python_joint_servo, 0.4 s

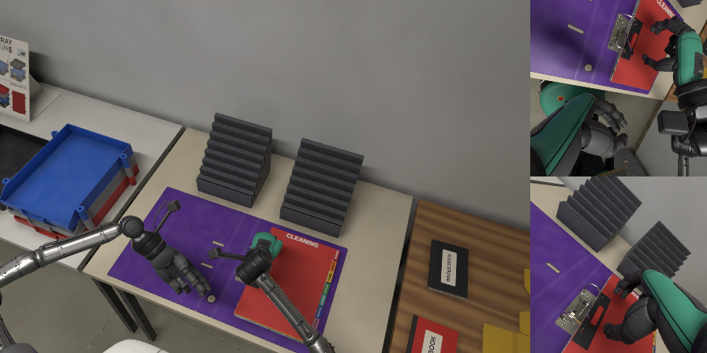R joints 66 13 -60 93 21 -85 54, 584 42 116, 9 1 -100, 99 12 9, 51, tips 15 14 125, 24 79 125, 7 79 125, -10 40 66, -21 39 60. L joints 103 74 -98 113 138 -65 82, 406 120 214, -41 -91 -7, -29 6 95, 7, tips 14 -35 124, 24 -58 126, 6 -58 125, -10 -40 66, -21 -39 60. Torso joints 202. Base. Camera 85 -143 1137, 59 21 -78, 37 -93 2
right.servo_j([1.155, 0.231, -1.050, 1.625, 0.366, -1.480, 0.936])
right.gripper.move(0.051)
right.move_thumb(0.015, 0.014, 0.125)
right.move_index(0.024, 0.079, 0.125)
right.move_middle(0.007, 0.079, 0.125)
right.move_ring(-0.010, 0.040, 0.066)
right.move_little(-0.021, 0.039, 0.060)
left.servo_j([1.790, 1.285, -1.718, 1.971, 2.402, -1.126, 1.430])
left.gripper.move(0.007)
left.move_thumb(0.014, -0.035, 0.124)
left.move_index(0.024, -0.058, 0.126)
left.move_middle(0.006, -0.058, 0.125)
left.move_ring(-0.010, -0.040, 0.066)
left.move_little(-0.021, -0.039, 0.060)
torso.move(0.202)
base.move(0.000, 0.000, 0.000)

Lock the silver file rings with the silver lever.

right.servo_j([1.173, 0.300, -1.071, 1.675, 0.464, -1.273, 0.642])
right.gripper.move(0.050)
right.move_index(0.023, 0.080, 0.125)
right.move_little(-0.021, 0.039, 0.059)
left.move_thumb(0.015, -0.036, 0.124)
left.move_little(-0.021, -0.039, 0.059)
